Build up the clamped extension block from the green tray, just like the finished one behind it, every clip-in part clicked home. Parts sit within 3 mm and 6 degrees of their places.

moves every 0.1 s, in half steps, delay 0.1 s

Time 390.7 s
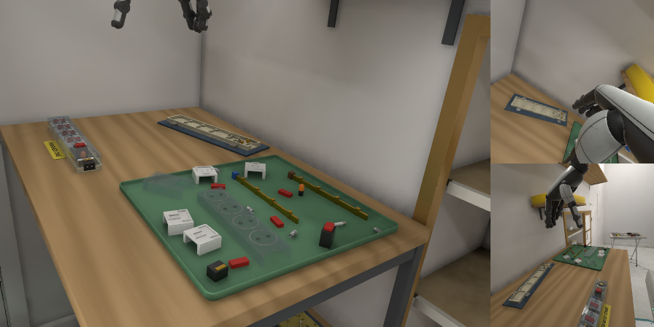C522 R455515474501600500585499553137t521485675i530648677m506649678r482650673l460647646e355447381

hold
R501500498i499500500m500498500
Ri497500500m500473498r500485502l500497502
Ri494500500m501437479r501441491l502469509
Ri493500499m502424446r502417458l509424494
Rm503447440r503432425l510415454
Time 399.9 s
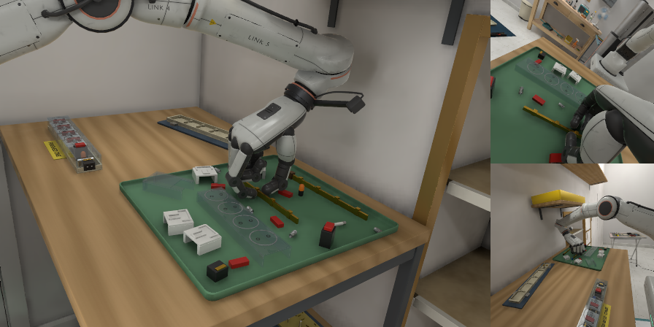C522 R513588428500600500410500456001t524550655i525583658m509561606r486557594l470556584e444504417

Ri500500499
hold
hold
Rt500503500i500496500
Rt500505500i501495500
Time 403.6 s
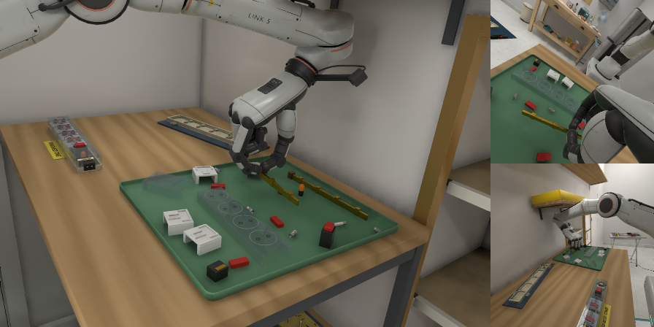C522 R511577431500600500411500454000t524556654i526575657m510564589r485561580l469559572e442501417

R462500598498468499500
R458500608500454500500
R456500611500442500500
R461498602501434498500
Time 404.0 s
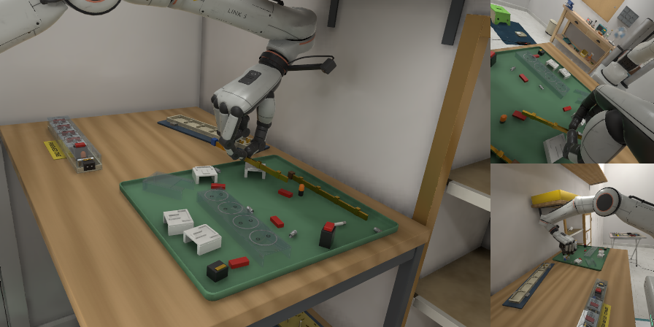C522 R502578456500600499433499426000t524556654i526575657m510564589r485561580l469559572e433498432

R465498593501428498500
R467500585501424498500
R469500577501422498500
R473498570502422497500
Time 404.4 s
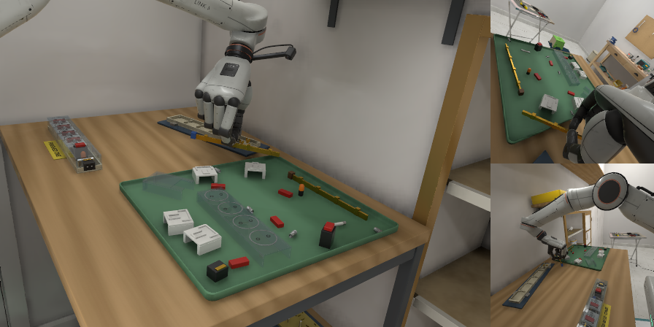C522 R495579475501600499483499401000t524556654i526575657m510564589r485561580l469559572e421492441

R475496562502422497500
R476496558502422497500
R478496554503422499500
R480498551503422499500
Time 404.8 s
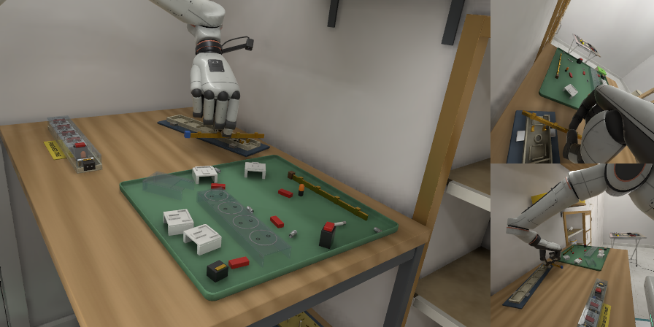C522 R491579487502600500535499406000t524556654i526575657m510564589r485561580l469559572e411484442

R482498547504422498500
R483496546505424499500
R484496544505424499500
R485496542505422499500
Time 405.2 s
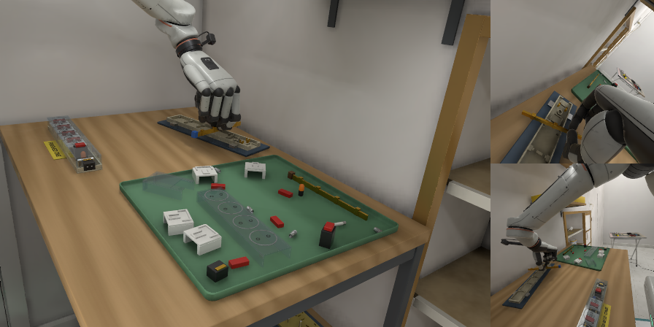C522 R486579500501600502585500448000t524556654i526575657m510564589r485561580l469559572e399472436

R486496540505422499500
R488496537504422500500
R486498536506422501500
R489496535506424501500
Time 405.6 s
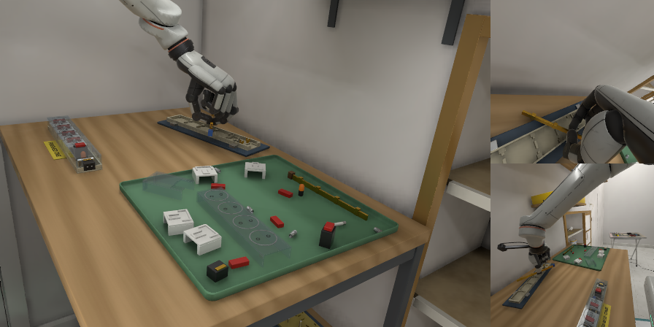C522 R483579510499600503600501505000t524556654i526575657m510564589r485561580l469559572e395467429

R492494525506438501500
R495496520506450501500
R496498519506456501500t501506498i502492495
R497500517506460501500
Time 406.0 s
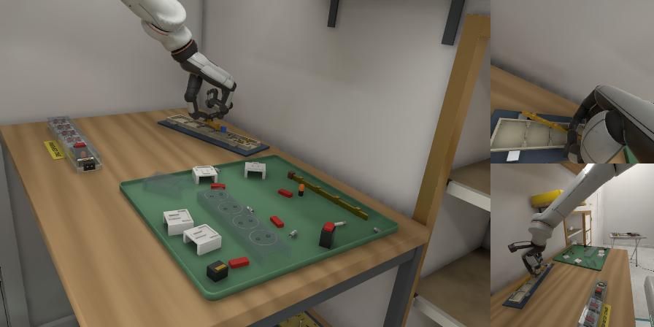C522 R480580516497600503589502546000t524556654i526575657m510564589r485561580l469559572e396466426

R497504512504464500500
R498506511503468502500
R500508507503478502500
R503508502503488502500t501508497i501492495
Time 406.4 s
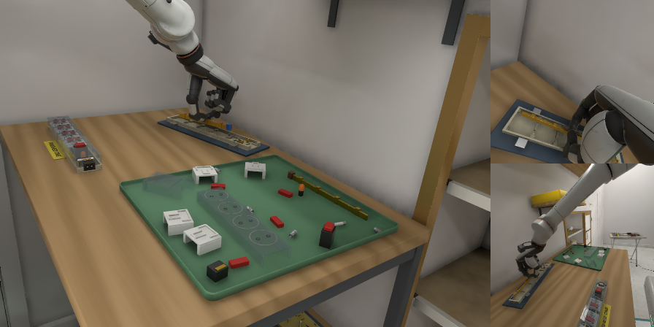C522 R479581519496600503575501566000t524556655i527575657m510564589r485561580l469559572e399467426

hold
hold
R499498497
hold
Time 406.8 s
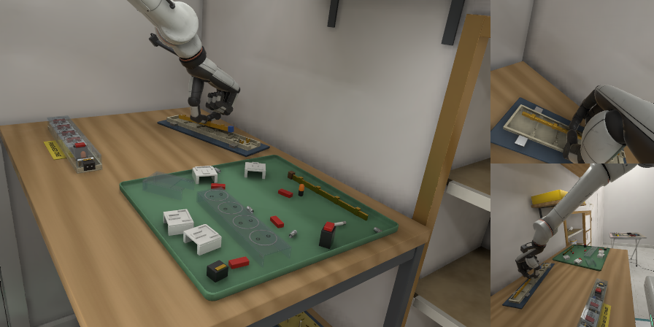C522 R480582519495600504574501567000t524556655i526575657m510564589r485561580l469559572e400467426

R498496499502500501500
R495490501507500504500
R491484504510500506500
R493490500509498505500
